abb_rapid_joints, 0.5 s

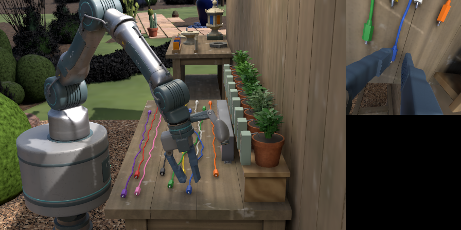R joints 48 37 92 14 42 37, 483 -451 45, 23 -2 -97, 97 -8 23, 22. Torso joints 106. Base. Camera 425 -1588 610, 0 95 -31, 100 -1 -3
MoveAbsJ [48.4,36.9,92.0,13.6,41.8,36.8], vmax, fine, tool0;
g_MoveTo 22.3;
Set_torso [105.9];
Set_base [0.0,0.0,0.0];

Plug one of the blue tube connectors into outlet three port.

MoveAbsJ [48.2,38.7,94.6,14.8,37.3,35.9], vmax, fine, tool0;
Set_base [0.2,-0.1,0.0];
